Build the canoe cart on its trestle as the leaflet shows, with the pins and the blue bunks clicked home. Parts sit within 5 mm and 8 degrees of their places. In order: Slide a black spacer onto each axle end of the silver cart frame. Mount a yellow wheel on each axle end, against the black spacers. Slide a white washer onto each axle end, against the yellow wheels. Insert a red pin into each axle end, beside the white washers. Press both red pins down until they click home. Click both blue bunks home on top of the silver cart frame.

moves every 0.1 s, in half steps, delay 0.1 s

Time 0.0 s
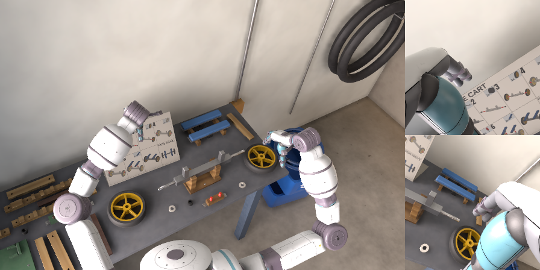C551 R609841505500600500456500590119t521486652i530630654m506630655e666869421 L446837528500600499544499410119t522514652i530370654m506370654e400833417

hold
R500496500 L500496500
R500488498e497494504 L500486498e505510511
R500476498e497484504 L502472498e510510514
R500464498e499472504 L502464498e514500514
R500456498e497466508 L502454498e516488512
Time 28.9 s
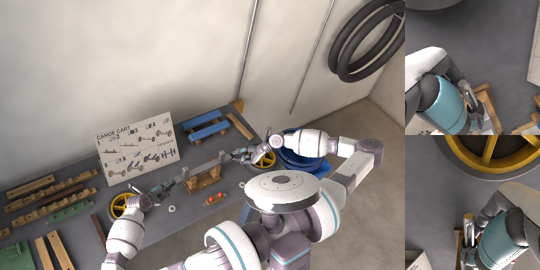C551 R575912548401515497516597479009t522537653i523577655m509555579e722837509 L489912496568502573502400500010t522464653i524422655m509444578e441874343

R493500495
R496500499
hold
hold
Rt502512497i502488497 L500500500t501488497i502514496
Rt501504499i501496499 Lt500496499i500505499
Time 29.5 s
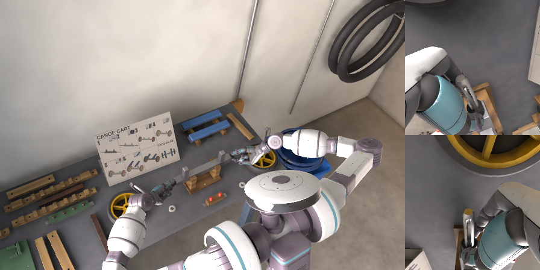C551 R574912547401515497515596479009t522537653i523577655m509555579e721837510 L491912497568503573502400501010t522464653i524422655m509444578e441875344

Rt500499500i500501500 Lt500501500i500499500
hold
Rt500499500 Li500499500
Ri500501500 Lt500501500
Rt500497500i499503500 Lt500503500i500498500
Rt500493500i499508500m500499504 Lt500507500i499492499m500501504
Rm500499508 Lm500500507
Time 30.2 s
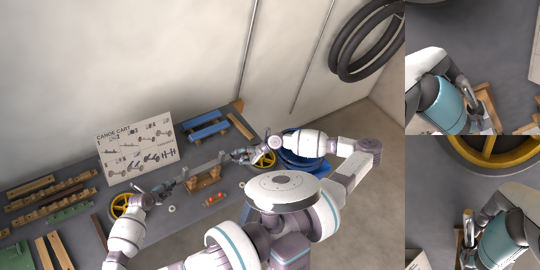C551 R574912547401515497515596479013t522534653i523580655m509555579e721837510 L491912497568503573502400501015t522467653i523419655m509444578e441875344

Rt500497500m500498509 Lt499503500i499495500m500500507
Rm500500508 Lt499500500m500500508
Rm500500503 Lm500500507
Rm500500503 L498500498t500501500i500499500m500501505
Rm500500503 L484500486m500500502
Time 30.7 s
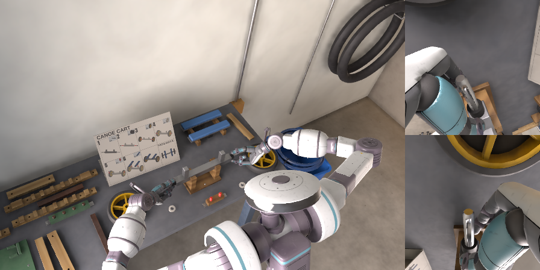C551 R574912547401515497515596479021t522529653i522587655m509554590e721837510 L491912497568503573502400501023t521472653i522412655m509445590e441875344

L467498473502502500500m500500502
Rm500501502 L466498467509508509500e495466467
L476498468515514520500
L488498470518518527500
L494496473520518527500
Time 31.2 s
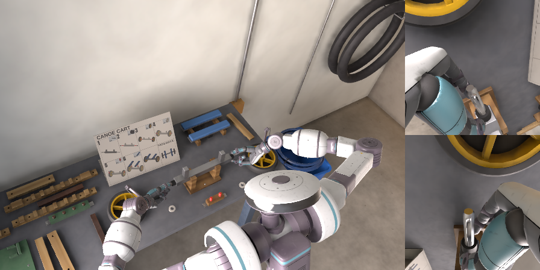C551 R574912547401515497515597479021t522529653i522587655m509554593e721837510 L485912491572504569509401495024t521473653i522411655m509445593e440869338

L495496475520520527500
L495498475520520527500
L497498475520520527500
L499498476520520527500
L503498478521520525500
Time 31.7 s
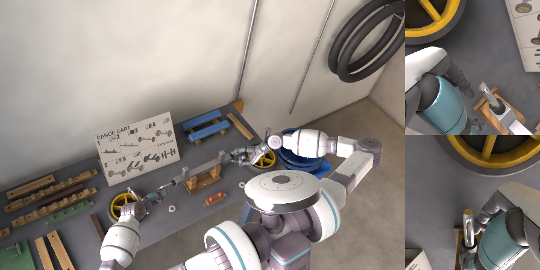C551 R574912547401515497515596479022t522529653i522587655m509554593e721837510 L484912484581511557531408475024t521473653i522411655m509445593e440864332

L503498480520518527500
L501500480520518527500
L503500480520520527500
L503502478520520527500
L505502479520520527500
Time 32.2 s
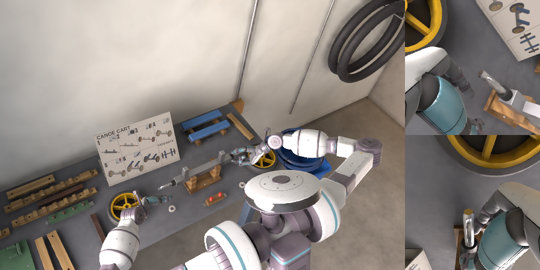C551 R574912547401515497515596479022t522529653i522587655m509554593e721837510 L485912478586523545545424452024t521473653i522411655m509445593e440859327

L505504480521520525500
L507506481521520525500
L507508481520518527500
L509508481520518527500
L508512485520520527500
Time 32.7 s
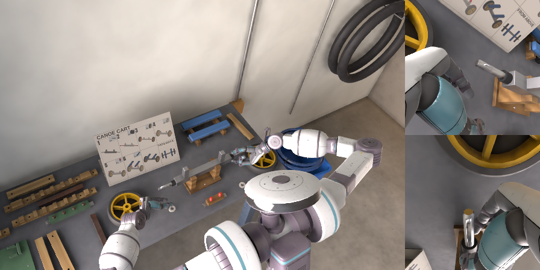C551 R574912547401515497515596479022t522529653i522587655m509554593e721837510 L486914472586536535550447432024t521473653i522411655m509445593e441855323

L508516487518520527500
L508520489518520527500
L509522491521518525500
L509526495521518525500
L508524499517518523500
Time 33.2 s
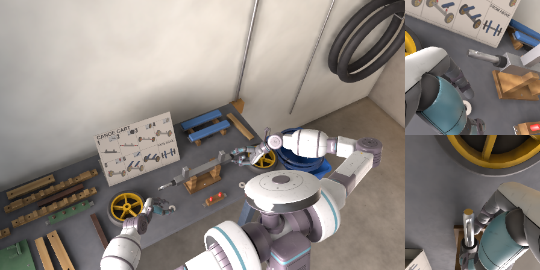C551 R574912547401515497515596479022t522529653i522587655m509554593e721837510 L488919468581552528547473416024t521473653i522411655m509445593e441854321

L506522501513514520500
L506518501510510514500e501510504
L504510501507506507500
hold
hold
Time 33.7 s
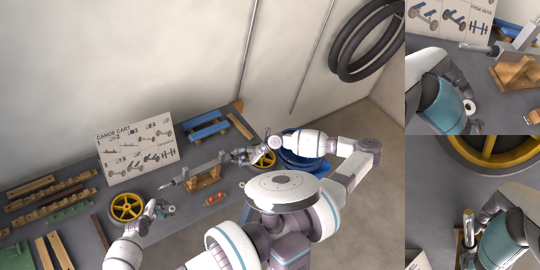C551 R574912547401515497515596479022t522529653i522587655m509554593e721837510 L490924468575560526539490409024t521473653i522411655m509445593e442858322

hold
L514518504
L525534508498500500500
L525542508
L514538504500498502500
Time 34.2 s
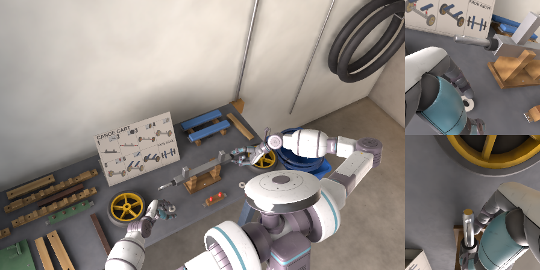C551 R574912547401515497516596479022t522529653i522587655m509554593e721837510 L493928469576560525539489409024t521473653i522411655m509445593e443862323

L506532501
L502522498
L499510490
L499504478
L499500464
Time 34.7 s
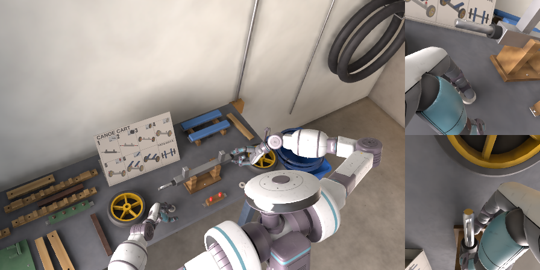C551 R574912547401515497515596479022t522529653i522587655m509554593e721837510 L494934468575561526540489409024t521473653i522411655m509445593e445866323

L501500452
L502500446
L501500448
L500500460
L502500470
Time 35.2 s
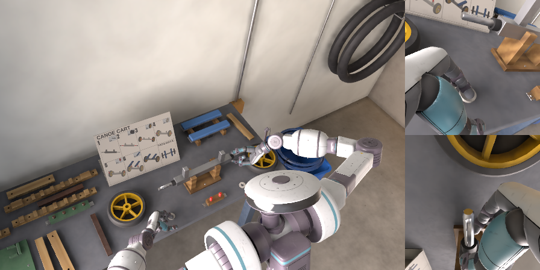C551 R574912547401515497515597479022t522529653i522587655m509554593e721837510 L494934456575561526540490409024t521473653i522411655m509445593e443853317

L502500484
hold
hold
R518498505500500498500t500498500i500502500 L498476500498500502500t500502501i499498500
R535496509503498494500t500496500i499504499 L494452501497500506500t500503501
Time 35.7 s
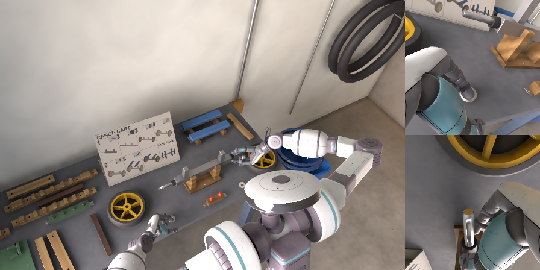C551 R574912547401515497516596479022t522529653i522588655m509554593e721837510 L495934453575561526540489409024t521473653i522411655m509445593e443849315

R546492515506492487500t500496500 L469436508494498515500t500502500
R546492515509488477500i499503500 L444438512488498525500i500499500
R540488514514486472500 L422440519486496530500
R539488512515484468500 L414450524485496534500
R537488509515484468500 L413462526484496538500
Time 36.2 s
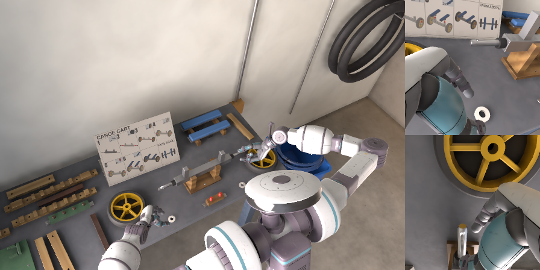C551 R585910550406532491533594489028t521525653i522592655m509554593e724834507 L482919456562576522544490411028t521475653i522409655m509445593e440834316

R537486509515484466500 L415468526484496538500
R535486507515484466500 L417476527484494538500
R533488507515484466500 L417482531484494538500
R529490506515484468500 L415492532484496538500
R527492508515484468500e483492518 L414500534484496540500
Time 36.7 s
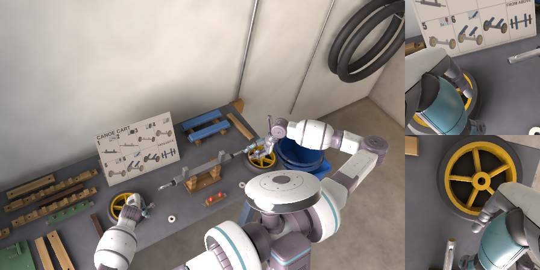C551 R596909552421559484559581507028t521525653i522592655m509554593e723832508 L458913462532594512551493414028t521475653i522409655m509445593e439840319

R529494510515484466500 L414514534484496538500e495574552
R529496510515484466500 L416526534485496536500
R529500510515484466500 L429532530488498529500
R527500510515482468500 L448532523491498521500
R527502510515482466500 L472522512496500514500
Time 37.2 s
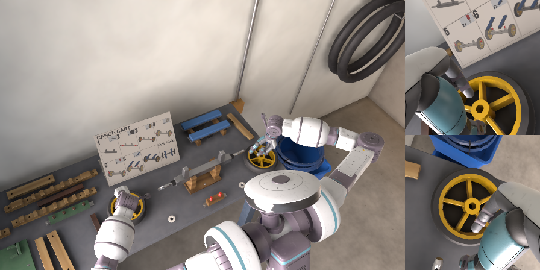C551 R604908555443581484577559526028t521525653i522592655m509554593e719831513 L436918470504600501555498417028t521475653i522409655m509445593e438858331

R527506510515484466500 L491512505
R527508512515484466500
R526510514515484468500
R524516514515484468500e473502522
R525522512515484466500
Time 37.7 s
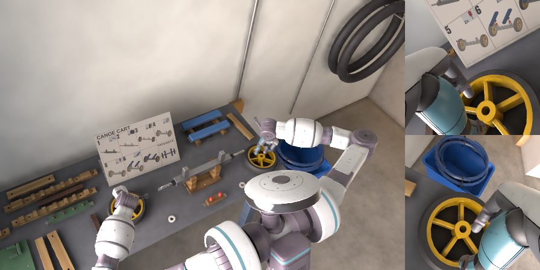C551 R613910558471595489584531544028t521525653i522592655m509554593e713832517 L433920471500600500555500417028t521475653i522409655m509445593e438861334

R521526511517484468500
R517532508514486470500
R511534506512488475500
R506532503509490481500
R502520500506494489500
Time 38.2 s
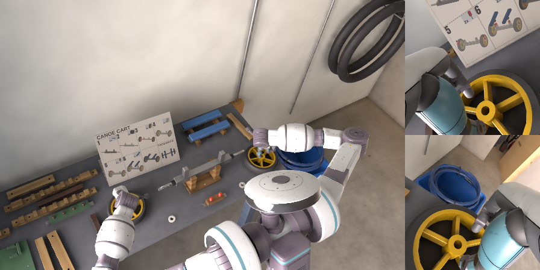C551 R618918561496600498583504556028t521525653i522592655m509554593e706835523 L433920471500600500555500416028t521475653i522409655m509445593e438861334

hold
hold
hold
R500520500 L498522498
R500540502 L498542498
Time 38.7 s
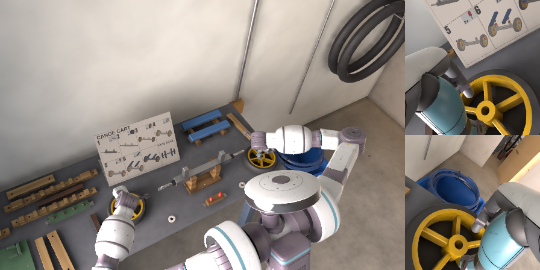C551 R619920561500600500582500558028t521525653i522592655m509554593e704836524 L433920471500600500555500416028t521475653i522409655m509445593e438861334

R500548502 L498550498
R499540504t500502500i500498500e491508505 L498540500t500498500i500503500
R502530500t500505500i501495500 L500530500t500495500i500506500
R500520498t500508500i501491500 L500520498t500491500i501509500
R500510498t500510500i501490500 L500510498t500490500i501510500
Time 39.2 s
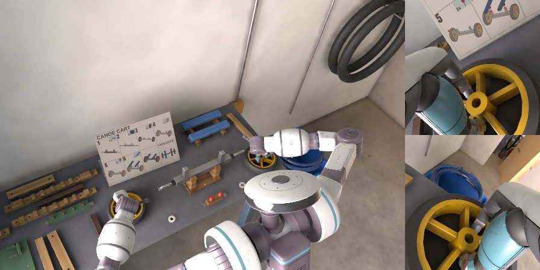C551 R619930561500600500582500558023t522528653i522589655m509554593e702839525 L433931471500600500555500416023t521472653i522413655m509445593e440865334

R500504500t500510500i501489500 Lt500489500i501511500
Rt500499500i500499500 Lt500494499i501508498m500500499
R500502500500500498500t501514496i502484495m500500498 Lt502478493i504524492m500500497
R500502500t503531489i505469488m500499496 Lt504463485i507538483m500501496
Rt505543482i508459481 Lt504458482i508542480m500500496
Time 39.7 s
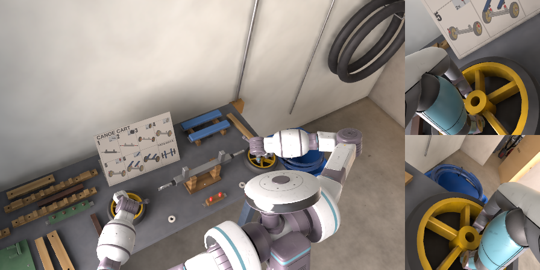C551 R619931561500600500582500558015t522532653i523582655m509554592e702840525 L433931470500600500555500417015t522467653i523418655m509445591e440866333

Rt505541483i508460482m500500496 Lt504456482i508543480m500500496
Rt504542483i508458481m500500496 Lm500500496
Rm500500496 Lt505457482m500500496
Rm500500496 Lm500500496
R500498500 L500500500
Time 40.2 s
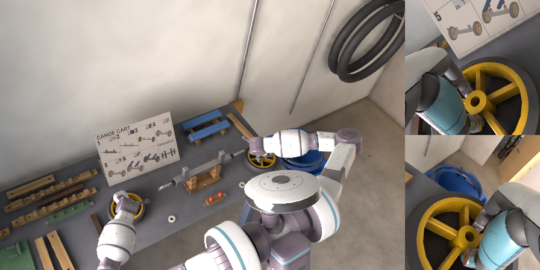C551 R619931561500600500582500558013t522534653i523582654m509554586e702840525 L433931470500600500555500417014t521466653i523419655m509445585e440866333

R500488502500498502500t505542483m500500496 L500490500500502500500t505463486i507538484m500500496
R502474502497498504500 L500476502503502496500t504469489i505532488
R506456503492500511500m500500497 L500464502508500489500t503475493i504526492m500500496
R510448501485504520500m500501498 L502460502511498477500t504473492i505528491m500499497
R518442501478506527500 L505460505514496470500t505469490i506532488
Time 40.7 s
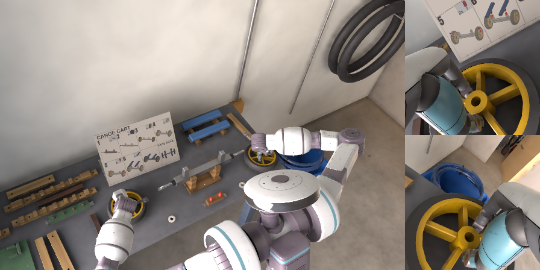C551 R619926561495600496582506558013t520534653i523581654m509554580e705838523 L433927471505600502555499416014t521466653i523418655m509445579e440863332

R524444501476506529500m500502498 L509462509515496466500t505464487i506536485
R526450502475506531500 L508468511515496464500t506460484i506540482
R528456502473506531500 L510474512517496464500t506457482i504544479m500500501
R526458504473506531500 L511476510517494464500t510457482
R524458503473506531500t508542482 L511478510517494464500i506543479
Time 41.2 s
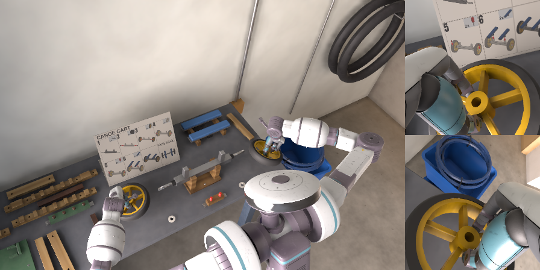C551 R624913561470592475579539548014t520534653i523582654m509556578e719831513 L437919474534592516556494418014t518466653i525419655m509444578e439858329

R520458503475506531500 L512482512518496462500e501492492
R516460502475506531500 L512484512518496462500e503500496
R507460505475506531500 L514486512515496464500
R501464506473508531500 L516490512515494464500
R489468507473506531500 L516490512517494464500
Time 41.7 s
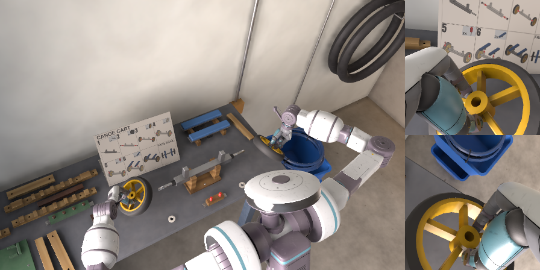C551 R626903561446573459567568531014t521535652i523582655m509556578e727827504 L442915478561573530557487419014t520466653i523419655m509444579e440858327

R481474507473506531500 L518492513517496464500
R473482506474506529500 L520494513517496464500
R467492507476506529500 L522494513517496464500
R463506507475506531500 L525498512515496464500
R465518505475508531500e483510518 L527500512515496464500t510457481i508542480
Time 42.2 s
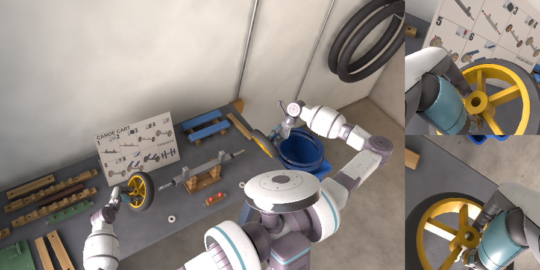C551 R618898562427545448547588510014t521535652i523582655m509556578e726828506 L448912482578546542555481419014t520466653i523419655m509444579e444869327

R467530503473508531500e479514521 L531504510518496462500
R469538504473506531500 L531506509517494464500
R471544502476506529500 L533510507515496466500
R474546500478506525500 L536510505515496468500
R478540501483506522500 L532510503514496474500
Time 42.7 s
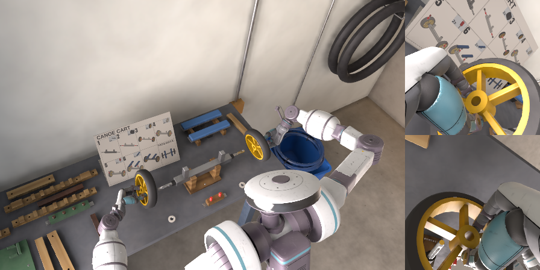C551 R609905563417512446523596486014t522535652i523582655m509556578e720833511 L456913485586513550551475418014t521466653i524419655m509444579e454887327

R482532499488504516500 L526508500509498479500
R490516499493502509500 L514502500506500489500
hold
hold
hold
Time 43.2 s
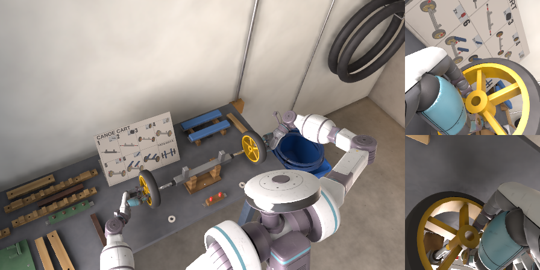C551 R606910564415500448513597478014t522535652i523582655m509556578e716838514 L460914486586500551550474417014t521466653i524419655m509444579e463898328

hold
hold
L505502491502498498500
L510506483503496496500
L513508482503494494500
R498498498t507540483 L512504486503496494500
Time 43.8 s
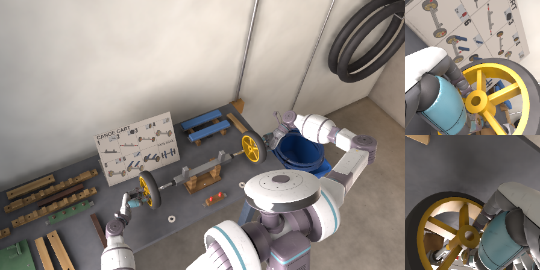C551 R606910564415500448513597478014t522535652i523582655m509556578e716838514 L461915484585499552550474418014t521466653i524419655m509444579e465899326

R483502493 L516504490503498496500
R465506491502502498500 L517502494503498496500
R461504488 L516502500
R468500485 L514502504e500500500
R478498485 L515498506t509458482i508543480
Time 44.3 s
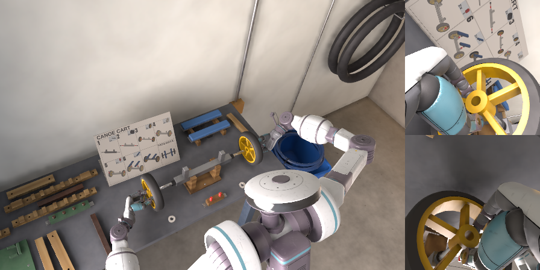C551 R601911562414501448514597479014t524535652i523582655m509556578e715839515 L465916482583495555552474419014t522466653i524419655m509444579e469902323

R484498488 L517496507
R487496490 L517498508
R487496490t504541483 L515498508
R485498490 L515498508
R485498490e495496505 L513496508
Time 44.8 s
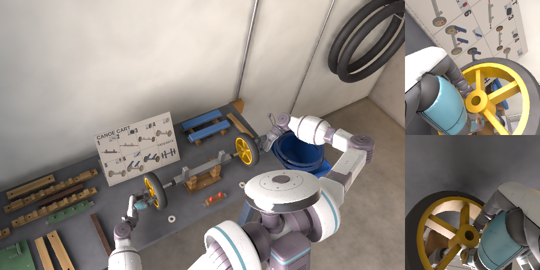C551 R596911559414501448514597479014t524535652i523582655m509556578e714839516 L469916484584495555552474419014t523466653i523419655m509444579e468902324

hold
L502498500
hold
hold
hold
R483498490 L517498508
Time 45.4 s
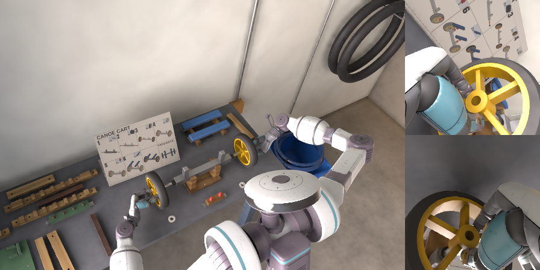C551 R594911558414501448514597479014t523535652i523582655m509556578e714839516 L470916485584495555552474419014t523466653i523419655m509444579e468902325

R467498479500498502500 L534498519
R456498471 L545498527
R457496474 L543498526
R463496477 L539498522
R471496480500498500500 L530498516
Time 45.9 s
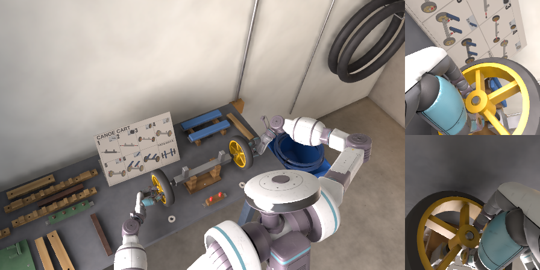C551 R586911553415500448514597478014t523535652i523582655m509556578e711840518 L478916490584495555552474418014t523466653i523419655m509444579e468904328

R478498485 L525498512
R483498490 L517498508e491496507
Le491494505
R498496498t504540483 L504498501
hold
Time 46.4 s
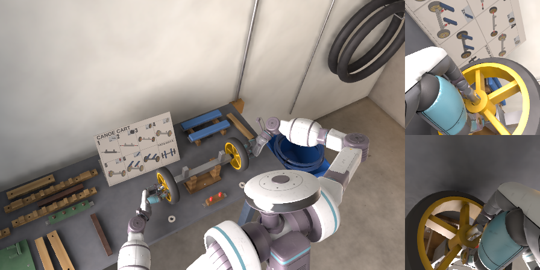C551 R581911550415501447514597478014t523535652i523582655m509556578e710841519 L483916493584495555552474419014t523466653i523419655m509444579e467904330

hold
R498498498t502531489i505467487 Lt505467489i506533487
Rt501511497i502488497 Lt502488497i502512497
Rt500499500i501500500 L502500500t500501500i500499500
Ri501500500
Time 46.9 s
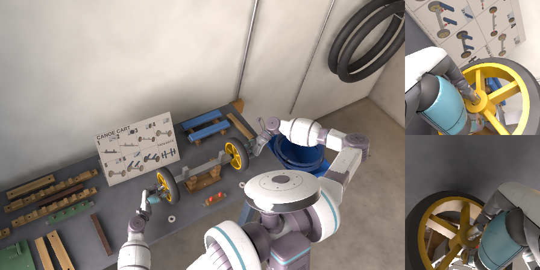C551 R581911550415501447514597478015t523535652i523584655m509556578e710841519 L483916493584495555552474419015t523466653i523418655m509444579e467904330

Rt500499500i500499500
Rt500499500i500499500 L502500500t500501500i500501500
R498500498t500497500i500501500 Lt501503500i500499500
Rt499492500i499504499m500499504 Lt500506500i499495500m500501504
Rt498492500i499505499m500499507 Lt499507500i499493499m500500507
Rt498496501m500500507 Lt498503500m500500507
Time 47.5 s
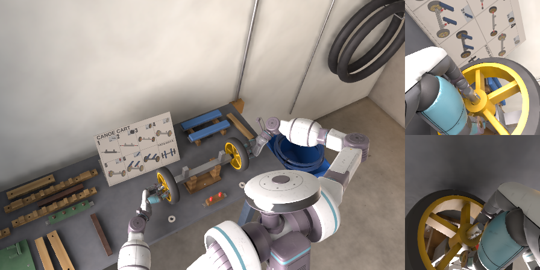C551 R581911550415500447514597478021t523530653i523587655m509556579e709841519 L484916493584495555552474418021t523471653i522414655m509445580e467904330

Ri500501500m500500508 Li500499499m500500508
Ri500499500m500500507 Lt499499500i500501500m500500506
R502500502t500501500m500499506 L496500497m500501505
R513500508 L485500492m500500502
R526498516 L470498482500500502500m500500502
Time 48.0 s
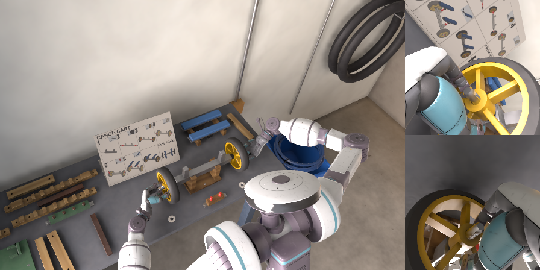C551 R581911550415500447514597478026t522526653i522590654m509555591e710841519 L483916493584495555552474418026t522474653i522410655m509445591e467904330

R541498524502500498500e511486493 L450496469
R548498529507498495500 L435490460
R543496526509498493500 L433466460500502502500
R531498521509498493500 L444446470497502504500
R517498510507498495500 L487444504497502506500
